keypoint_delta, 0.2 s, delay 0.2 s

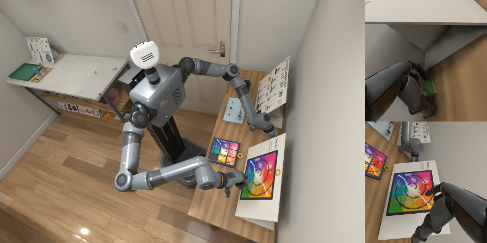R 91 860 218, 27 91 -31, 84 -6 54, 71, tips 17 -13 122, 29 105 124, 6 44 75, -13 40 67. L 400 1112 518, 46 89 0, -18 9 98, 25, tips 17 -18 108, 27 -75 109, 6 -44 75, -13 -41 66. Base. Camera 1120, -15 81 57, 98 19 0

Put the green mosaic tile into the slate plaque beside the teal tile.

R500500500504500502496501497t500501500i500500500m500500500r500500501 L500494500503499486497502516t501495499i499506499m500500495r500500495 B500500500
